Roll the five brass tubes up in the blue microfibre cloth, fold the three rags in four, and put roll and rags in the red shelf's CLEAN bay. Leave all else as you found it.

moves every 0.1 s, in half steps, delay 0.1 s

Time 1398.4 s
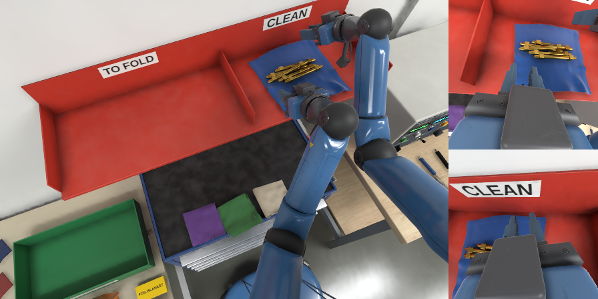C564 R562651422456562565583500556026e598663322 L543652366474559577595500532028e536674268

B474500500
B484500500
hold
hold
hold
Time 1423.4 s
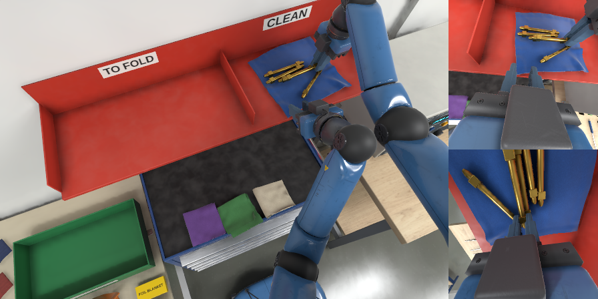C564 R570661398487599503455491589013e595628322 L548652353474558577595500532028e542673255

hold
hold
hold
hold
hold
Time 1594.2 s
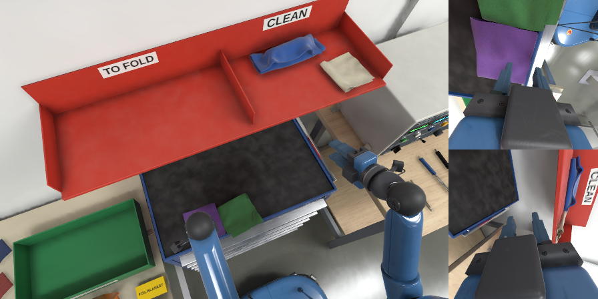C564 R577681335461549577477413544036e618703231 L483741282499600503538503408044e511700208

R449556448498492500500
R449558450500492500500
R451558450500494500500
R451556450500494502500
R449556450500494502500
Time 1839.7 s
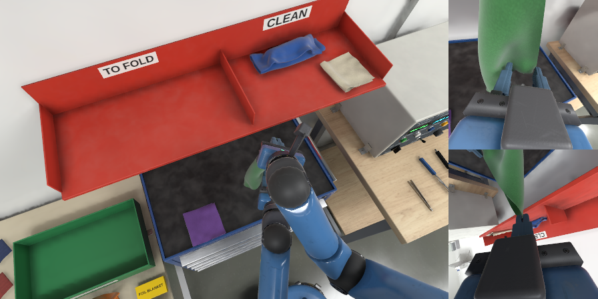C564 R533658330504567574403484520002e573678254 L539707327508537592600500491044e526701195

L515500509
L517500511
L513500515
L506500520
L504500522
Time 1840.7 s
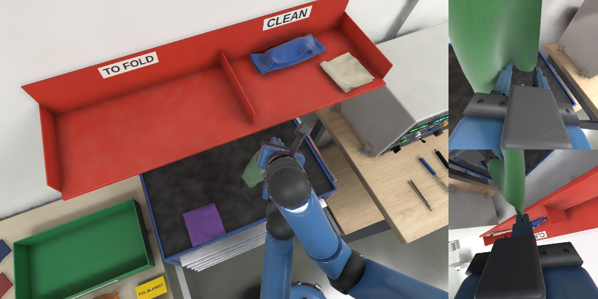C564 R533658330504567574403484520002e573678254 L543708336509537592600500490044e528699203

hold
hold
L500500500
hold
hold
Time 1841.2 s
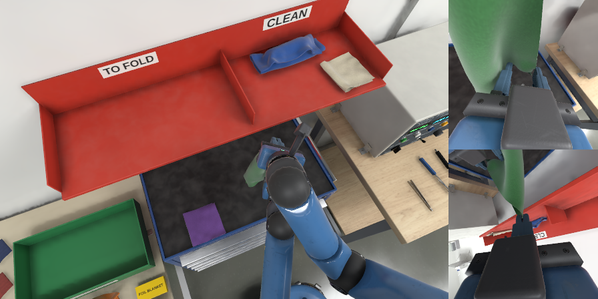C564 R533658330504567574403484520002e573678254 L543708336509537592600500490044e528698203

hold
hold
hold
hold
hold
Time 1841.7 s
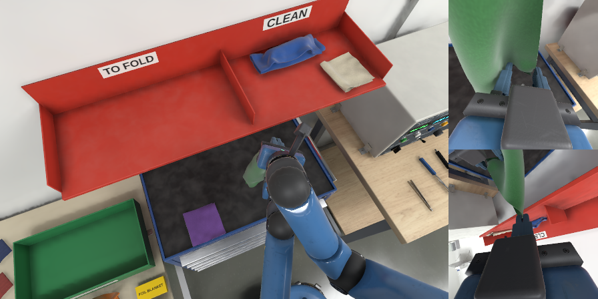C564 R533658330504567574403484520002e573678254 L543708336509537592600500490044e528698203

hold
hold
hold
hold
hold
hold
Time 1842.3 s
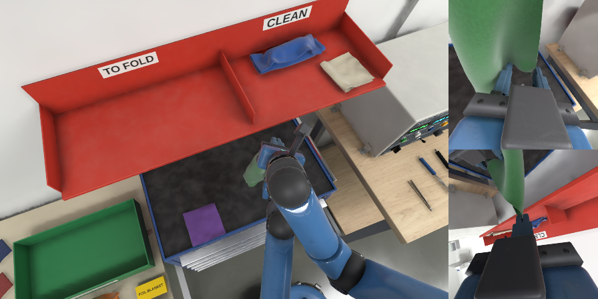C564 R533658330504567574403484520002e573678254 L543708336509537592600500490044e528698203

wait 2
L499502492500500500490
L497502484500498500490
L496504476500496500490
L495504470500496500500
L497506468500496500490
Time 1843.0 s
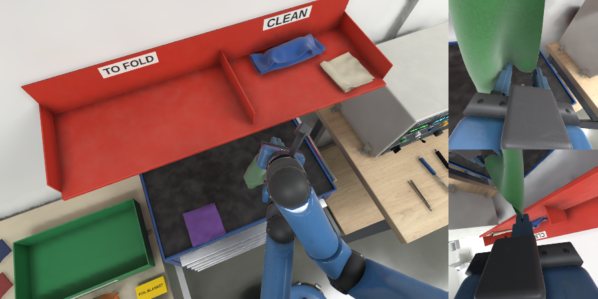C564 R533658330504567574403484520002e573678254 L542708333508537592600500492041e528699200

L499504468500496500500
L503506470500494500500
L505506471500494500500
L507506471500494500500
L509506471500494500500
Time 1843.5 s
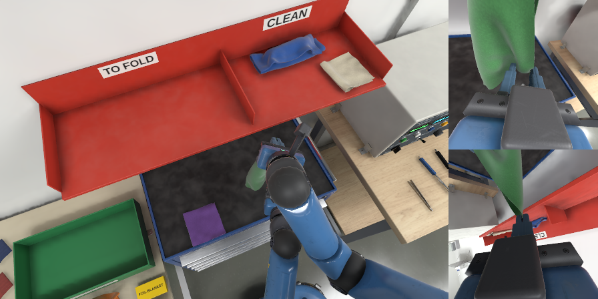C564 R533658330504567574403484520002e573678254 L542710324503538593600500497031e527701192

L508504475500494500500
L504504482500496500500
hold
L502500498500500500504
hold
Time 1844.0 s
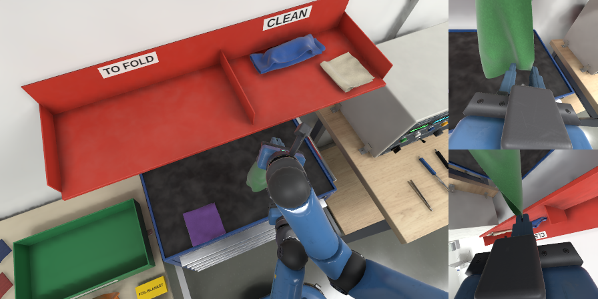C564 R533658330504567574403484520002e573678254 L544711318499538593600500501031e527702187

hold
hold
L500500500500500500504
hold
hold
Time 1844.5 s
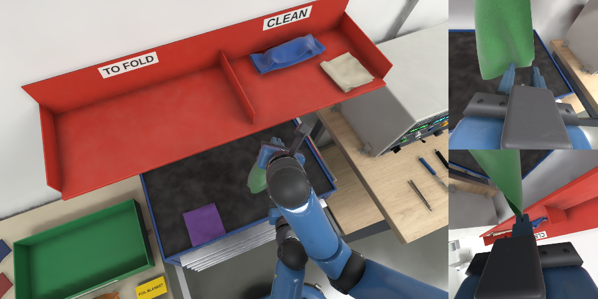C564 R533658330504567574403484520002e573678254 L544711318499538593600500501035e527702187

hold
hold
L500498500500500500503
hold
L500500498500500500494
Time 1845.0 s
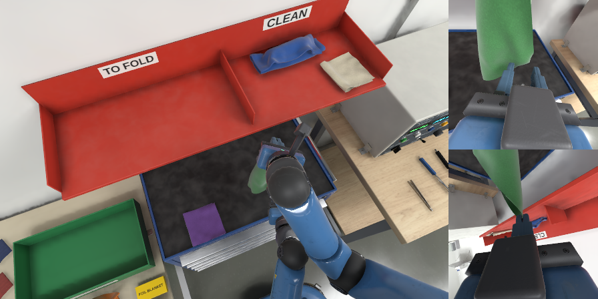C564 R533658330504567574403484520002e573678254 L544711318499538593600500501038e527702187

L500500498
hold
hold
hold
hold
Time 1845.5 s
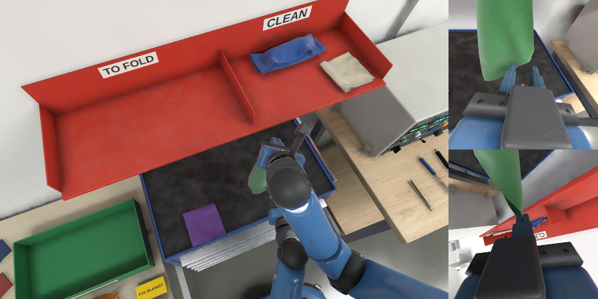C564 R533658330504567574403484520002e573678254 L544711318499538593600500501032e527702187

hold
hold
hold
hold
hold
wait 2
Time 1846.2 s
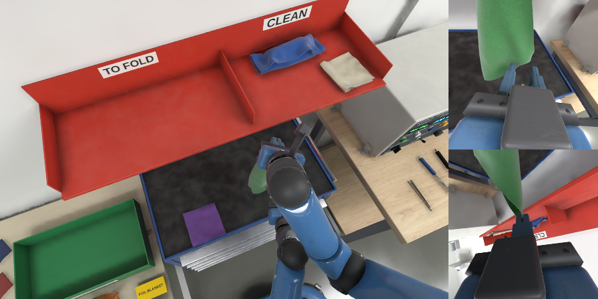C564 R533658330504567574403484520002e573678254 L544711318499538593600500501032e527702187

hold
L499496506500502500509
L497492514502504500500
L496488520502506500500
L494486525500508500500
L495486529500508502500
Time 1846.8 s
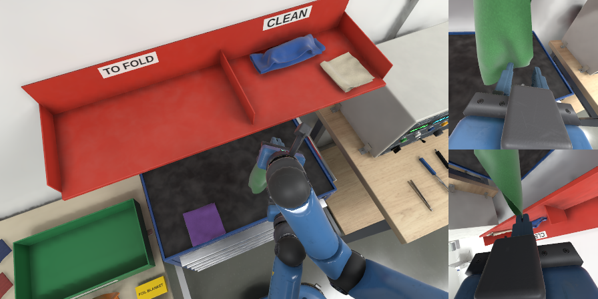C564 R533658330504567574403484520002e573678254 L543710321502537593600500498041e527702189

L497490530500508502500
L499494530500506500500
L501494532500504498500
L501496532
L503498530
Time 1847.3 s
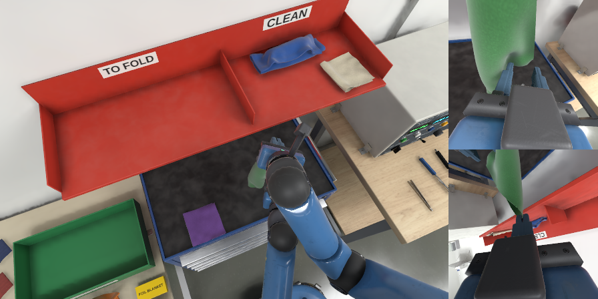C564 R533658330504567574403484520002e573678254 L542707330508537593600500492041e527700197

L502498524
L502498518
hold
hold
hold
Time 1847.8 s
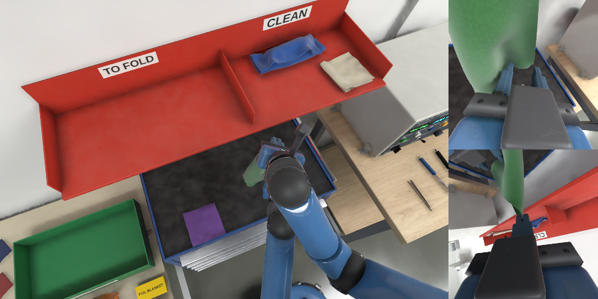C564 R533658330504567574403484520002e573678254 L543707336508537592600500491041e528698203

L500500500
hold
hold
hold
hold
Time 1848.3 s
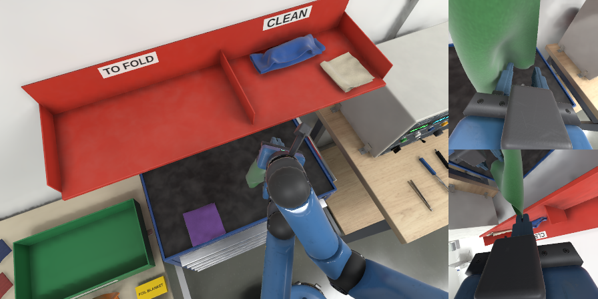C564 R533658330504567574403484520002e573678254 L543707336508537592600500491041e528698203

hold
hold
hold
hold
hold
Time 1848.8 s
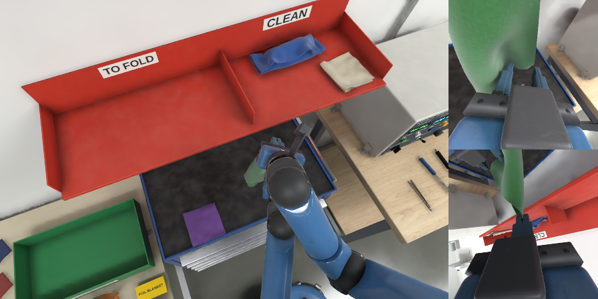C564 R533658330504567574403484520002e573678254 L543707336508537592600500491041e528698203

hold
hold
hold
hold
hold
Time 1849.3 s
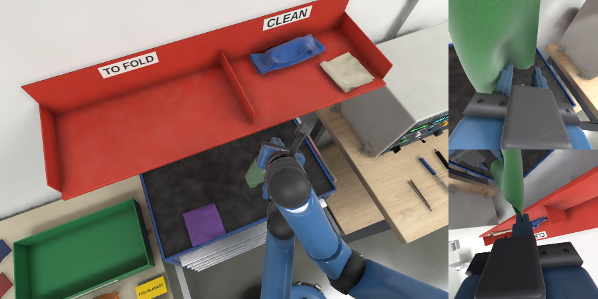C564 R533658330504567574403484520002e573678254 L543707336508537592600500491041e528698203

hold
L500500500500502502460
L500500502
L500498504500500500500
L501498506
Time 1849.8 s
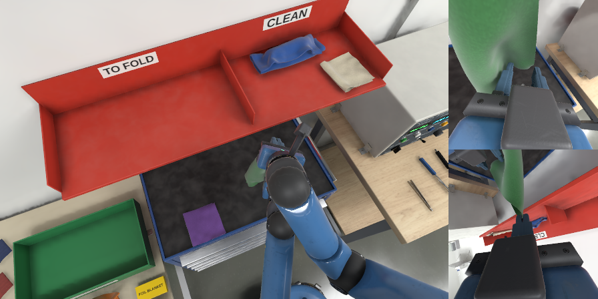C564 R533658330504567574403484520002e573678254 L543707336509537592600501490041e528698203

L501500506
L501500506
L500498504
L500498504
hold
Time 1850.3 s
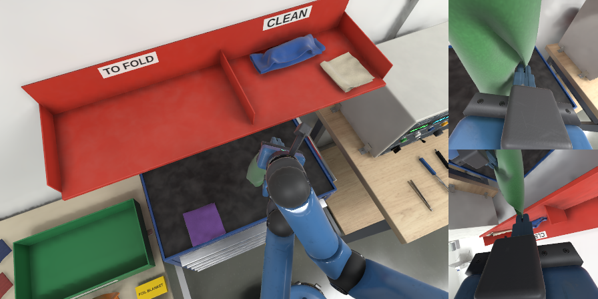C564 R533658330504567574403484520002e573678254 L543707338509537592600500491002e528698205

hold
hold
hold
hold
hold
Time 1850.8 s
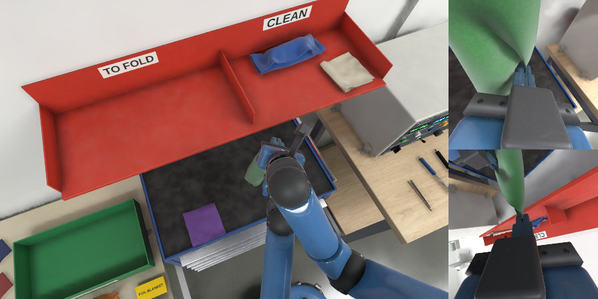C564 R533658330504567574403484520002e573678254 L543707338508537592600500491002e528698205

hold
hold
hold
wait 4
R508500501500492502500 L495496484500504500500
R518502504503484506500 L487492467498510500500
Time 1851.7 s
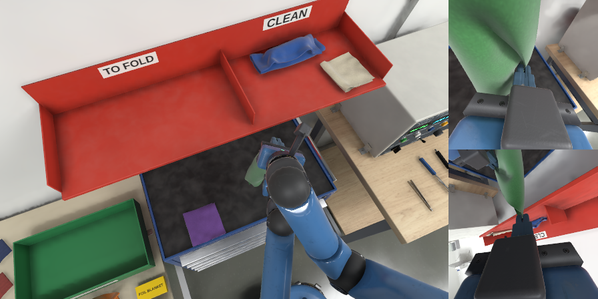C564 R533658330503567574403484519002e573678254 L543707338509537592600500490002e528698205

R529502507505478508500 L482488453498512500500
R533500509505474510500 L479486444496514500500
R535500509505470510500 L477486440496516500500
R535500509505470512500 L475484442498518500500
R531500507500480518500 L476478454498516500500
